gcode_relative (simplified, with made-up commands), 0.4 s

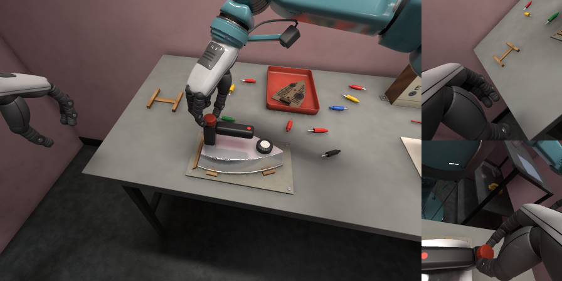R 499 -36 929, 0 -2 -100, -60 80 -2, 9, tips 14 30 124, 15 65 125, 6 44 69. L 485 245 940, 0 0 -100, -94 33 0, 38, tips 15 -20 124, 23 -73 125, 6 -73 126. Base. Camera 210 -8 1208, 63 -7 -77, -10 -99 0

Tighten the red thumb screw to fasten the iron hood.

T1 G91 G1 X-0.8 Y1.2 Z1.1 A0.1 B0.0 C-44.3 S0.0
T1 M100 (middle) 0.1 0.2 -4.3
T2 G91 G1 X0.0 Y0.0 Z0.0 A0.0 B0.0 C0.0 S38.2
